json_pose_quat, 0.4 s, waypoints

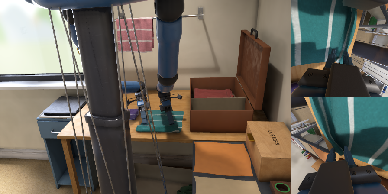R 363 -119 800, -50 -37 -78, 79 17 -59, 29. L 330 37 800, -53 -31 -79, -79 -17 59, 28. Base. Camera -895 -507 1516, 85 37 -38, 37 -93 -8
{"right": {"position": [0.363, -0.119, 0.800], "rotation": [0.098, -0.560, -0.759, 0.317], "gripper": 0.029}, "left": {"position": [0.330, 0.037, 0.800], "rotation": [0.297, 0.754, -0.573, -0.124], "gripper": 0.028}, "base": [0.000, 0.000, 0.000]}

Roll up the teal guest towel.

{"right": {"position": [0.366, -0.118, 0.823], "rotation": [0.042, -0.583, -0.770, 0.255], "gripper": 0.032}, "left": {"position": [0.333, 0.037, 0.824], "rotation": [0.235, 0.767, -0.594, -0.069], "gripper": 0.031}}
